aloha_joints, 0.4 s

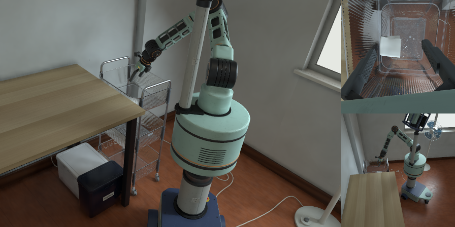R joints 3 62 57 118 74 -35 67, 436 389 790, 23 36 -90, 84 -55 0, 80. Torso joints 95. Camera -1249 315 1636, 84 -8 -53, -1 -99 13
[0.057, 1.081, 0.994, 2.057, 1.283, -0.614, 1.171, 1.00, 0.095]

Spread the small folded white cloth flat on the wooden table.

[0.055, 1.089, 0.992, 2.056, 1.273, -0.616, 1.177, 1.00, 0.055]
